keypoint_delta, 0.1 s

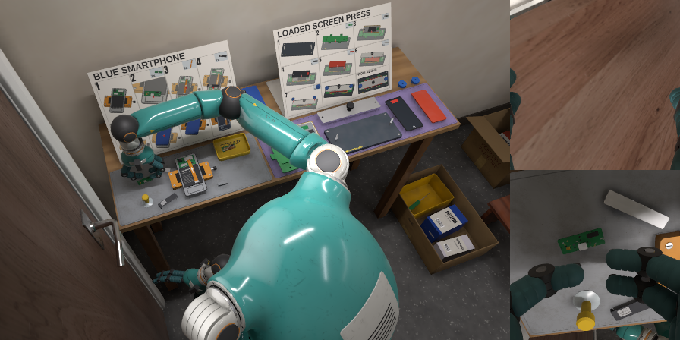R -323 1063 658, 2 100 1, 97 -2 25, 16, tips 0 -17 130, 12 16 131, -12 16 131. L -246 1309 376, -70 71 -11, 67 59 -45, 126, tips 0 75 145, 12 -74 147, -12 -74 147. Base. Camera 1903, 1 84 54, 100 -1 0

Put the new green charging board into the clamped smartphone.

R491517496499500500499501500t500500500i500500500m500500500 L500500500 B500500500
